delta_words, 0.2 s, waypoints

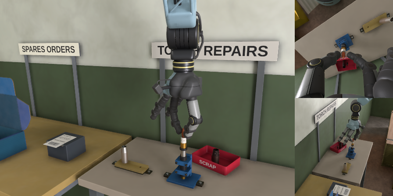R 100 283 705, 1 100 -1, -49 1 87, 18, tips 0 -22 176, 30 124 157, 0 20 178, -30 125 157. Camera 456, -1 25 97, 100 3 0

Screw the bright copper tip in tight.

R right 1 down 1 near 1 ccw 25 tipleft 1 open 1t500500500i500499501m500501500r500499500
